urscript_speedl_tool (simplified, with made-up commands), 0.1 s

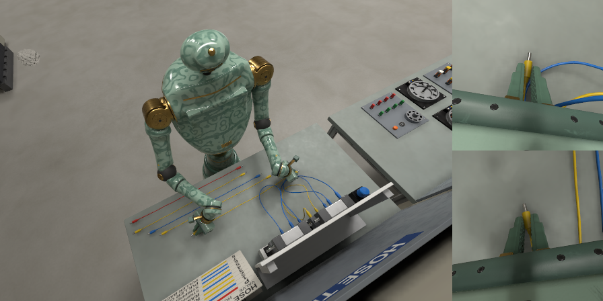R -223 1115 176, -50 79 -36, -59 0 81, 12. L 316 1112 484, 57 79 25, 40 0 -92, 12. Base. Camera 1132, -6 86 50, 100 6 0

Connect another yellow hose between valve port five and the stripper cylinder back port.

right: speedl(in_tool([0.066, -0.016, -0.132, 0.10, 0.02, -0.08]), a=5)
right: rq_move(255)
left: speedl(in_tool([0.096, 0.027, -0.141, -0.20, 0.00, 0.23]), a=5)
left: rq_move(254)
set_base([0.000, 0.000, 0.00])
